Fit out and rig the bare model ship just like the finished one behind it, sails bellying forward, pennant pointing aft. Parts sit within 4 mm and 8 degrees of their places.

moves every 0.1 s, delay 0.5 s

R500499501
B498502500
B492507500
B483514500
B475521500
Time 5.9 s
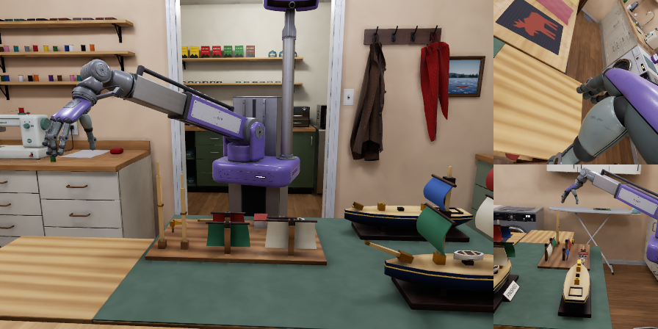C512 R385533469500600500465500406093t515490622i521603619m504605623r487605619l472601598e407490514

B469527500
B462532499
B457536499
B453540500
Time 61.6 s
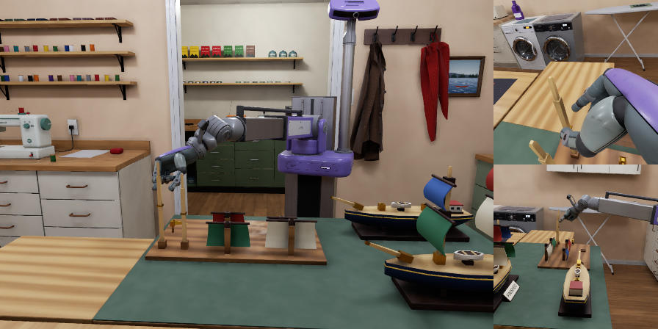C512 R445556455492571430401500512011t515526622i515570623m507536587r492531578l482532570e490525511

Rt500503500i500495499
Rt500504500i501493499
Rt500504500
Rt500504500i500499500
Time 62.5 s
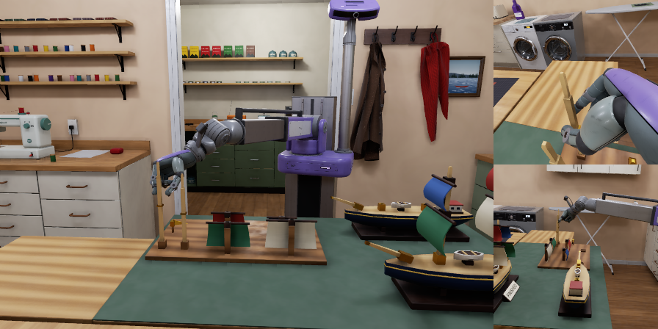C512 R445557453491571430401500512004t515530622i516563622m507536587r492531578l482532570e489526510

Rt500504500
Rt500504500
Rt500504500i500503501
Rt500504500i500506501
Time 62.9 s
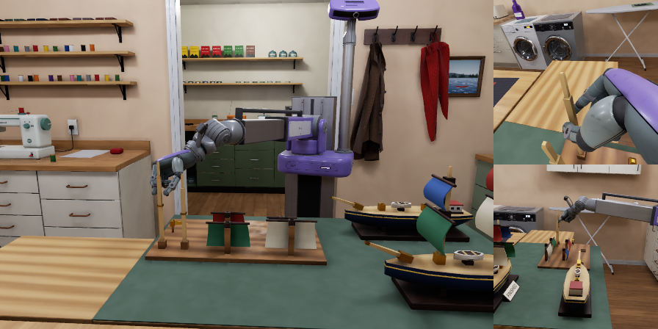C512 R445557453491571430401500512000t515535622i516564622m507536587r492531578l482532570e489526510

Rt500504500
Rt500505500
Rt500504498i500492499m500499498r500500499l501500500
Rt500502499i500495500m500500499r499500500
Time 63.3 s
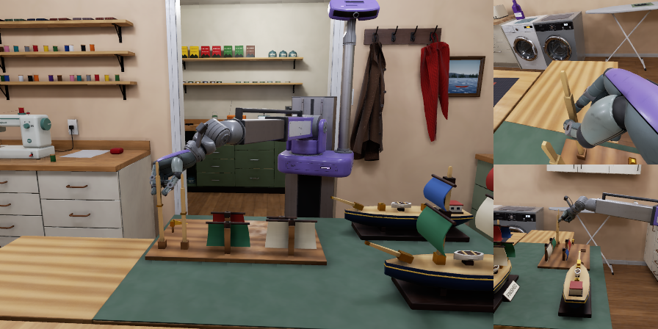C512 R445557453491571430401500512000t515539622i515567622m507536587r492531578l482532570e489526510

Rt499504499i500493499
hold
Rm500499500l500501501
hold
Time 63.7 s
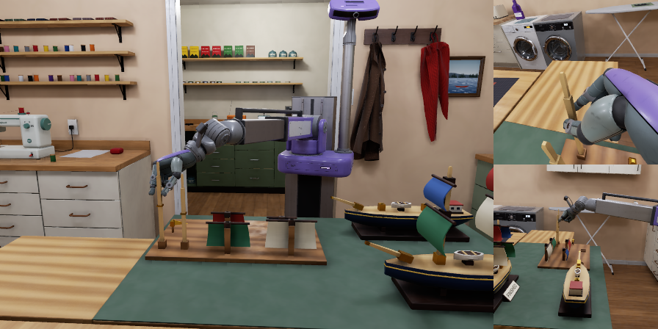C512 R445557453491571430401500512000t516540623i515571623m506537588r492531578l482532570e489526510

Ri500501500
hold
hold
Ri500501500
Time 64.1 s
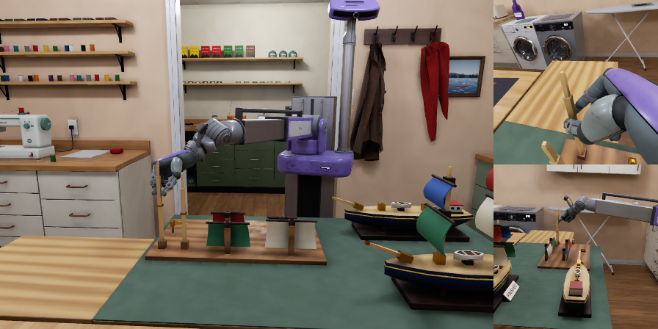C512 R445557453491571430401500512000t515540623i516564622m506537587r491531578l482532570e489526510

Rt500507497m500499499r500500499l501500500
Rt501512494i501495499m500498496r501499496l501499497
Rt502517492i502489498l502499496
Rm500498496r500499496
Rt500513495m500498496r500499496l502500496
Rm500498496r500499496l502499496
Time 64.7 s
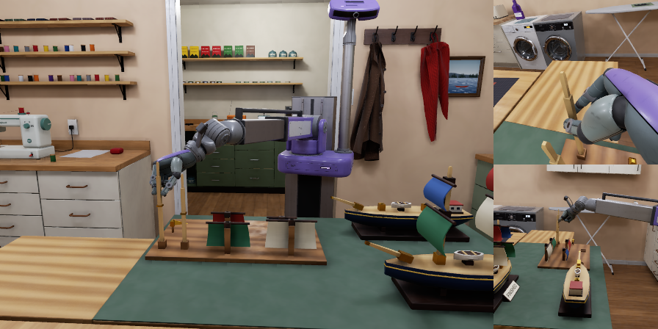C512 R445557453491571430401500512000t515540623i516565622m506537587r491531579l481532571e489526510

Rm500498496r500499496l501499496
Rt501513494m500498496r500499496l501499496
hold
Ri501489497m501499496r500499496l500500497
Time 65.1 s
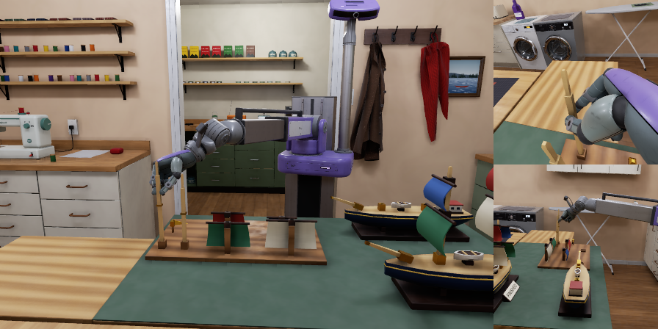C512 R445557453491571430401500512000t516544621i516563622m506537585r492530575l483531567e489526510

R500496501
R500492501t501512495m501499496r500499496l500500498
R501486502
R502481504m500499496r500500497l500501498
R505476508
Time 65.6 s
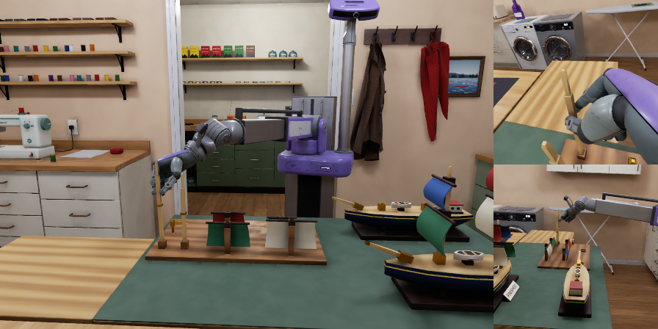C512 R445557453491571430401500512000t516545621i516564622m506536582r492529570l484530560e489526510

R511473515m500499496r500501497
R520471520
R531470523m500499496r500501498
R541471523
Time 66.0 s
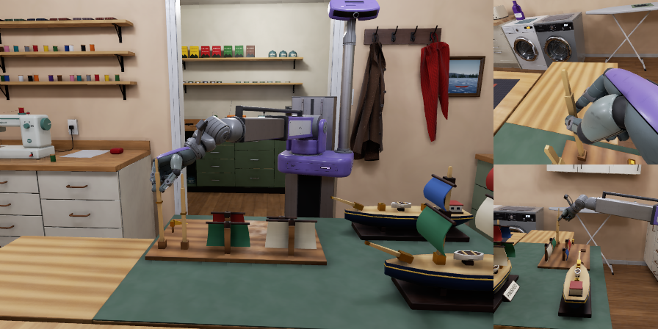C512 R445554454491571430401500512000t516544621i516563622m507537580r492528567l483530558e490522510

R547476520
R551482516m500498498l501500501
R554488512500499500500
R556492509
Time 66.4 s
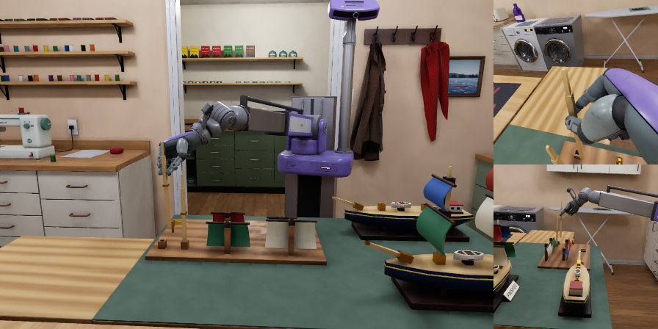C512 R451542460491570430401500512000t516545621i516564622m507536576r492529564l483531556e498511518

R557495508m500499497
R557496507
R557497506
R557497506m500499498
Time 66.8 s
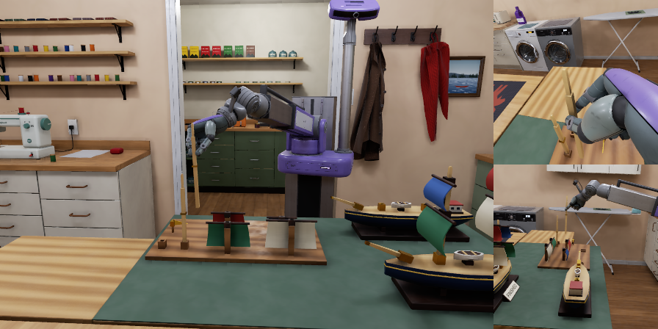C512 R472533467491570430401500512000t516545621i516564622m507535574r492529564l483531556e517505525

R557496506
R556496506
R556497506
R557497506
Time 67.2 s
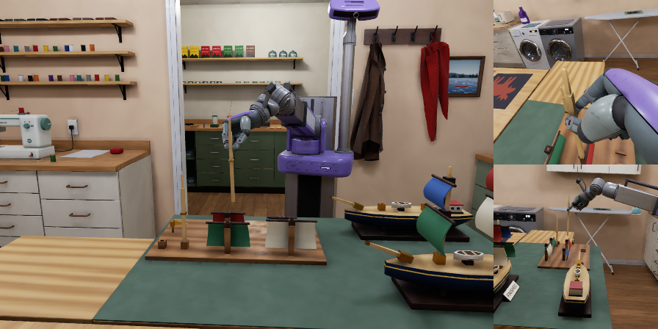C512 R496531470491570429401500512000t516545621i516564622m507534572r492529564l483531556e538504528

R557497506
R556496506
R556496506
R556496506
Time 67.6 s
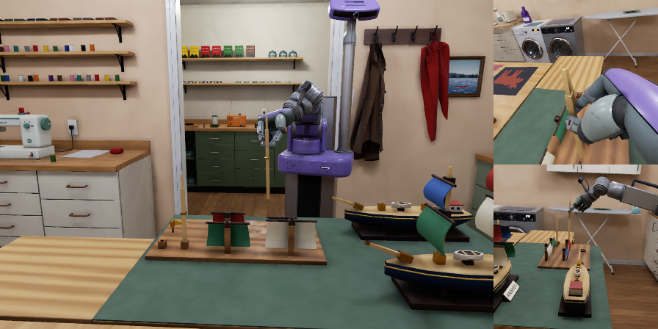C512 R521530472491570429401500512000t516545621i516564622m507534571r492529564l483531556e559503531

R556497506
R557497506
R556496506
R556496506
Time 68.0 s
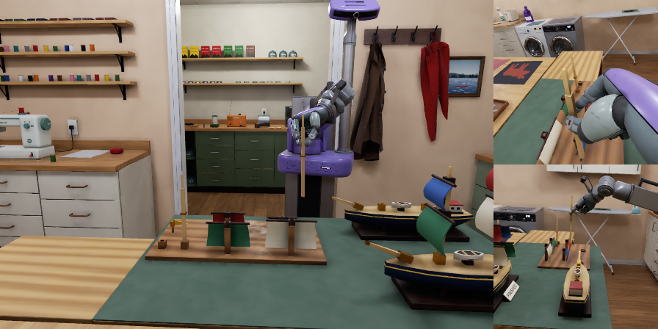C512 R545529474491570429401500512000t516545621i516564622m507533571r492529564l483531556e579503533

R556496506
R555496506
R556496506
R555497506
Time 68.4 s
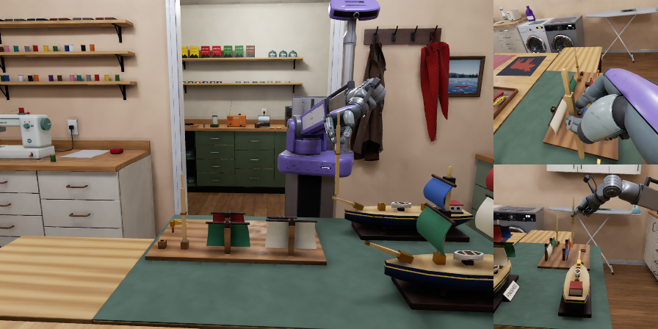C512 R570528476491570429401500512000t516545621i516564622m507533571r492529564l483531556e600501535

R556498506
R555501505
R553504505
R545508505
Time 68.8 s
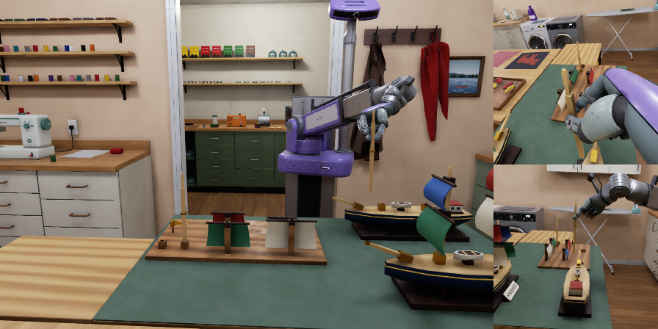C512 R594526478491570429401500512000t516545621i516564622m507533571r492529564l483531556e620500535

R532514504t501511495
R519516503
R508514502
R501510501
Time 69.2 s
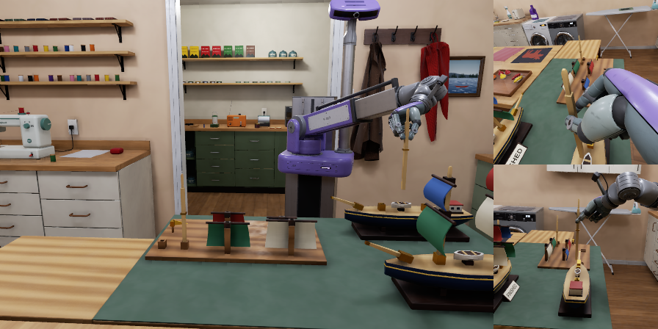C512 R618526480491570429401500512000t516545621i516564622m507533571r492529564l483531556e641500536

R499505501
hold
hold
hold
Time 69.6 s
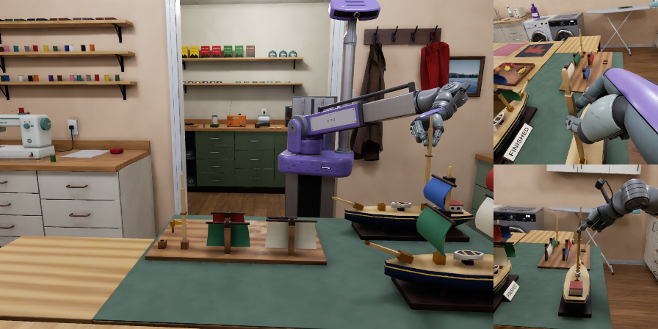C512 R631532481491570429401500512000t516545621i516564622m507533571r492529564l483531556e650506536

hold
hold
R498499500
hold
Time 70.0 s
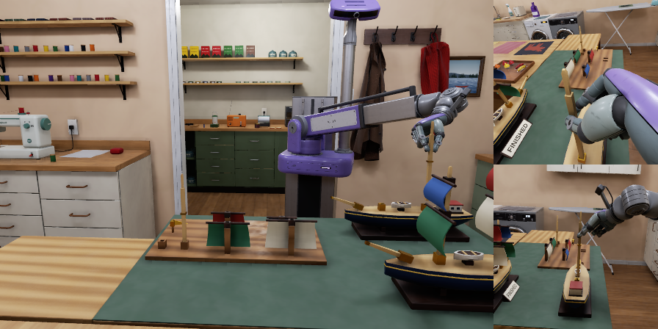C512 R631535481492570429401500511000t516545621i516564622m507533571r492529564l483531556e650507536

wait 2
R499500500
R500501499500501501500
R500502499501501502500
R500504499501501503500
R500505500t501510496
R500505501
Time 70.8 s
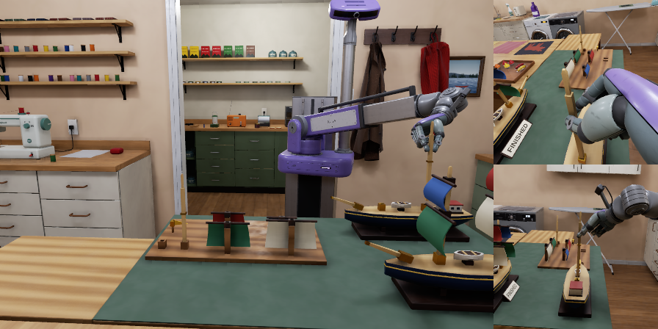C512 R631535481492570429401500511000t516545621i516564622m507533571r492529564l483531556e649507536

R499504501
R499504501
R499504500
R499504501
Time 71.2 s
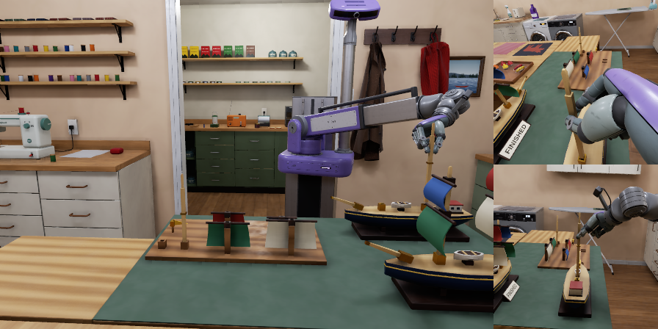C512 R631536480489571430401497513000t516545621i516564622m507533571r492529564l483531556e651509535

R499504501
R500505501
R500504501
R499503501
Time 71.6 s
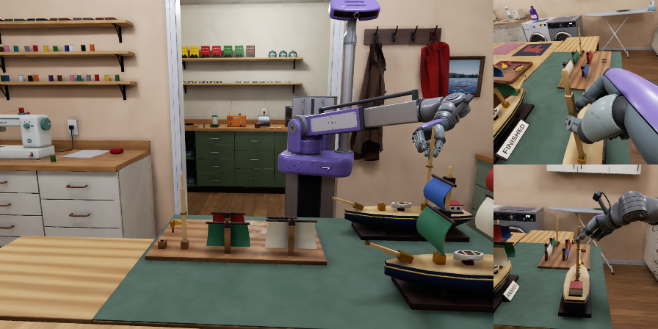C512 R631539480489571430401497513000t516544621i516563622m507533571r492529564l483531556e651511535

R499502501
R499502500
R499501500
R499500501
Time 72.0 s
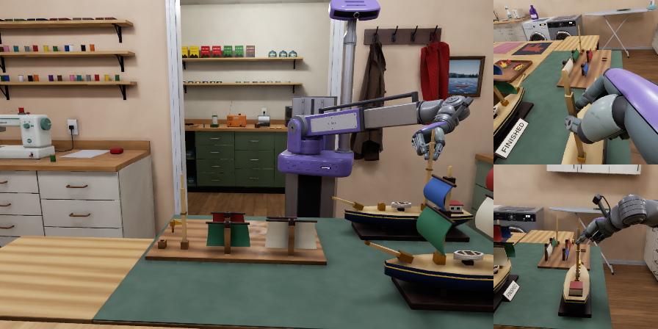C512 R632541480489571430401497513000t516544621i516563622m507533571r492529564l483531556e651513535

hold
hold
hold
Rt501506498i501494499
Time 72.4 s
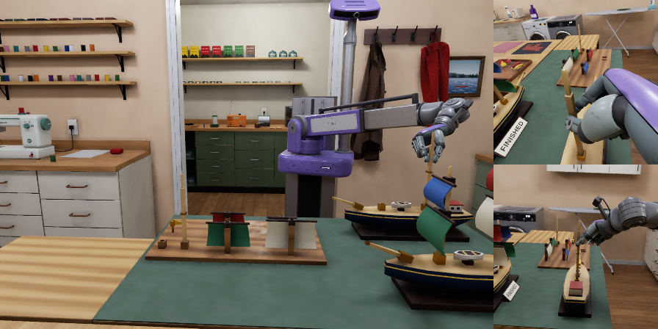C512 R631543480489571430401497513000t516544621i516563622m507533571r492529564l483531556e651514535

Rt500501500i500499500m500500499r500500499l500500501
Rt500499500i500501500m500500501r500500499l499500500
Rm500500501r499500500l501500500
Rt500499500i500501500m500500499r499500500l501500500
Ri500501500m500500499r500500501l501500500
Rt500495499i500505500r501500500
Rt499490500i499509501m500500506r500501504l500500502
Rt499486500i499509500m500501506r499501506l500500509
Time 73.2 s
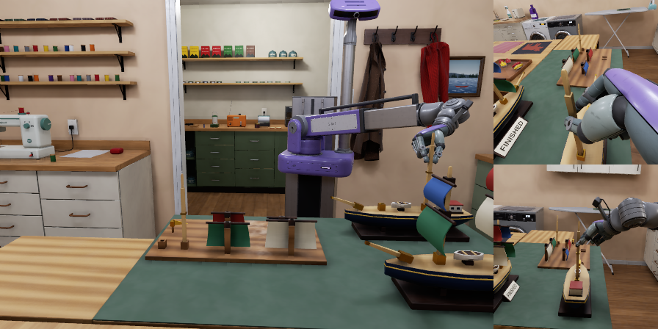C512 R631543480489571430401497513000t516542622i516565622m507534572r492529564l483531556e651514535

Rt499488500i499506500m500502510l499501511
Rt500492500i500502500m500502506r500500506l499501507
Ri500500501m500501503r500500505l500500503
R499498503i500498500m500501503r500501504l500501502
R500497507r499502504l500501505
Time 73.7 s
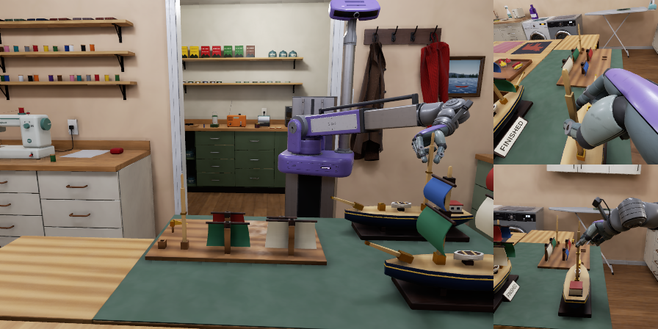C512 R631543480489571430401497513005t515534622i515573623m507534576r492530568l483531559e651514535

R500495511i500497500m500501503
R501493515i500498500m500501502
R499491519i500497500m500500502
R495491522i500497500m499500503
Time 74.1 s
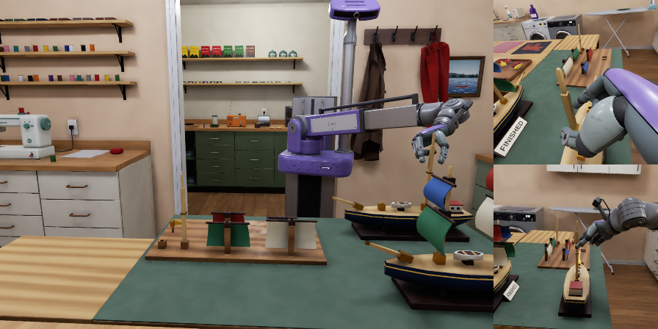C512 R631543480489571430401497513014t515526622i515575623m507535581r492530575l482531566e651514535

R486493521
R474498514501499500500m500500501
R462503505
R453508497501500499500
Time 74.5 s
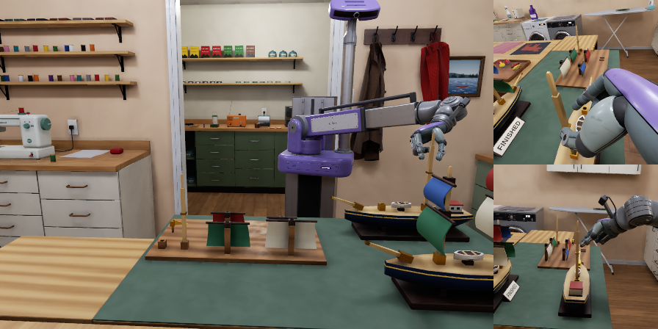C512 R632540486489571430401497513013t515526622i515572623m507536585r491532578l482532570e651512541

R449510491501500499500
R449511488502499499500
R449511486
R449511485501499500500
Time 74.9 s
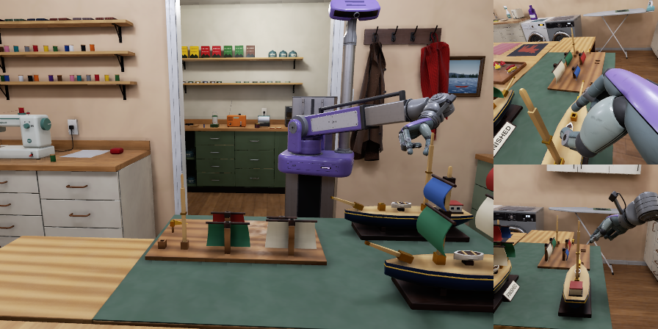C512 R622539492489571431401497512012t515526622i515570623m506536587r491532578l482532570e641511547

R450511483
R449511482501500500500
R450511480502500499500
R451510479
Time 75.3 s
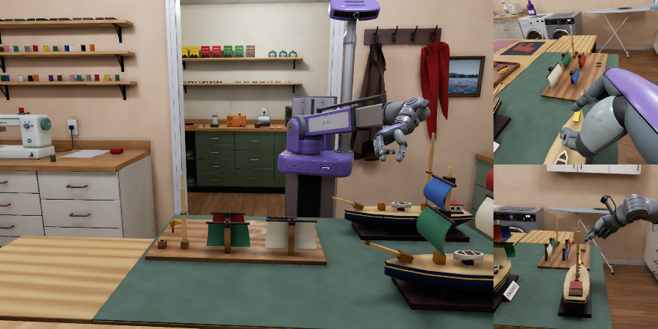C512 R600544487491573432401498511012t515526622i515570623m506536587r491532578l482532570e622515544

R452510477501499500500
R452510476501499500500
R453510475
R453510474501500500500
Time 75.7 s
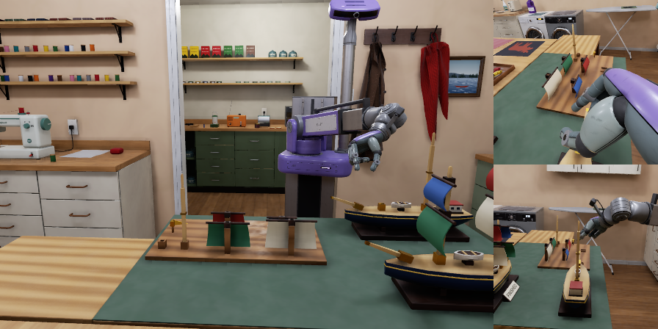C512 R579550480493575434400499510012t515526622i515570623m506536587r491532578l482532570e604518537

R454510472501499500500
R455510471501499499500
R457510472
R460509473501500500500
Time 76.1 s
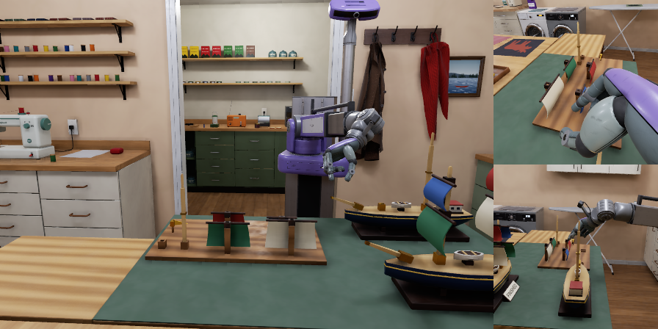C512 R559555470494576435400499508012t515526622i515570623m506536587r491532578l482532570e587522528

R466509475
R475510480
R485509486500500500500
R494508491
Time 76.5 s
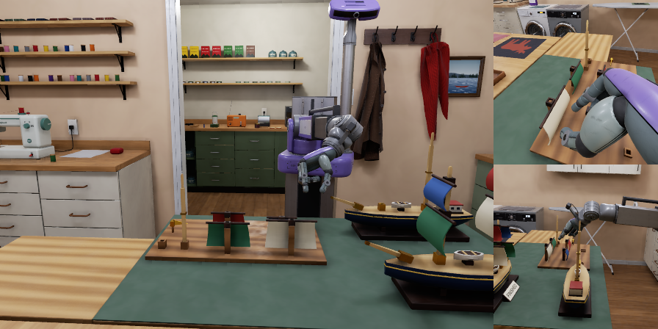C512 R539560458495577436400500507012t515526622i515570623m506536587r491532578l482532570e570525516

R498505495
R499502498
hold
hold
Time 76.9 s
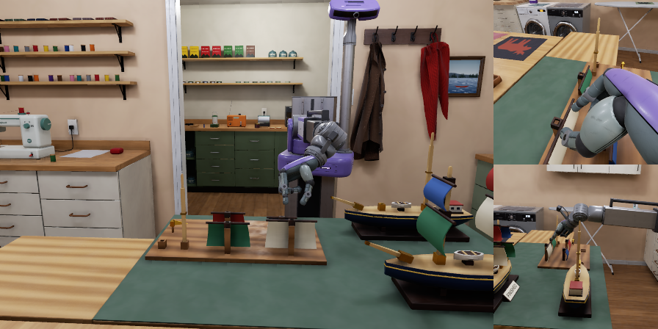C512 R528564449495578437400500507012t515526622i515570623m506536587r491532578l482532570e560528507

hold
hold
R500499502
hold
